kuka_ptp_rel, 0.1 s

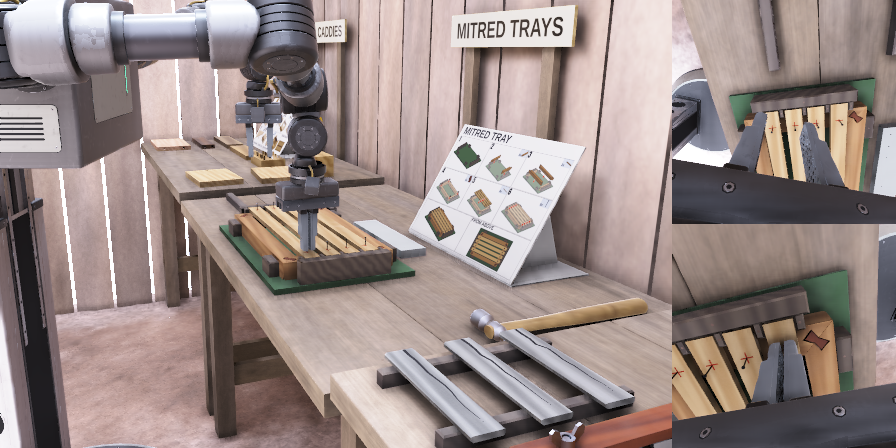R joints 95 -3 -114 91 -64 5 -106, 474 11 76, 0 3 -100, -94 -35 -1, 3. L joints 124 71 -124 135 -81 6 -118, 347 429 187, 0 0 -100, 100 1 0, 35. Torso joints 711. Base. Camera 506 -1179 434, 2 97 -26, 100 -2 0

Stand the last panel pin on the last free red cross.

R: PTP_REL {A1 0.07, A2 0.04, A3 0.07, A4 0.19, A5 -0.06, A6 -0.05, A7 0.14}
R: GRIP(12.8)
L: PTP_REL {A1 0.05, A2 0.08, A3 0.00, A4 0.14, A5 -0.03, A6 -0.03, A7 0.08}
